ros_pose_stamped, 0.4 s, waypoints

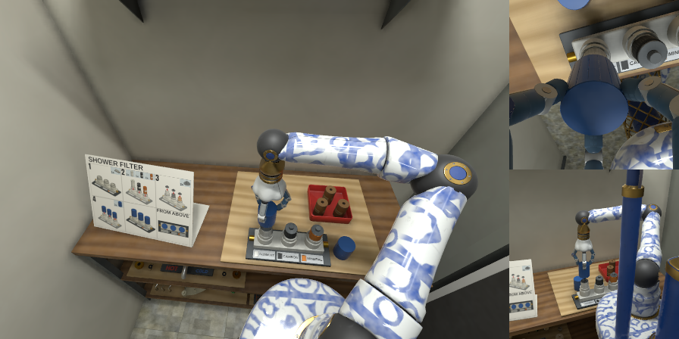R 398 147 242, -1 1 -100, -72 -70 0, 51, tips 0 -33 146, 29 17 146, -29 16 146. Base. Head 4 47. Camera 20 157 820, 68 5 -73, 8 -100 0
pose: {position: {x: 0.3979, y: 0.1475, z: 0.2415}, orientation: {x: -0.921, y: 0.388, z: 0.004, w: 0.003}}
gripper: {position: 0.0507}
thumb: {thumb_x: 0.0000, thumb_y: -0.0334, thumb_z: 0.1459}
index: {index_x: 0.0290, index_y: 0.0170, index_z: 0.1461}
middle: {middle_x: -0.0288, middle_y: 0.0161, middle_z: 0.1462}
base: {forward: 0.0000, left: 0.0000, turn_left: 0.000}
head: {pan: 0.079, tilt: 0.822}

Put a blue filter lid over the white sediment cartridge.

pose: {position: {x: 0.3959, y: 0.1468, z: 0.2188}, orientation: {x: -0.926, y: 0.377, z: 0.005, w: 0.003}}
gripper: {position: 0.0361}
thumb: {thumb_x: 0.0000, thumb_y: -0.0211, thumb_z: 0.1421}
index: {index_x: 0.0128, index_y: 0.0075, index_z: 0.1401}
middle: {middle_x: -0.0109, middle_y: 0.0065, middle_z: 0.1391}
